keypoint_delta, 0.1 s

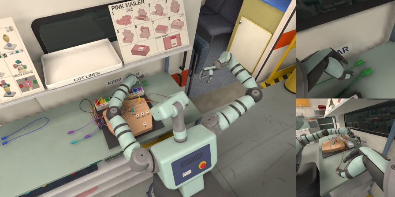R 351 897 905, -28 64 -71, -93 0 37, 16, tips 13 19 104, 13 59 105, 5 37 62. L -87 1052 1063, 45 87 20, 42 0 -91, 16, tips 13 -19 104, 13 -59 105, 6 -36 63. Base. Camera 1096, -1 76 65, 100 2 0

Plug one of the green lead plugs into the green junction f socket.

R500500500504500499496500502t500500500i500501500m500500500 L503503503502501496498501504t500500500i500500500m500499501 B500500500
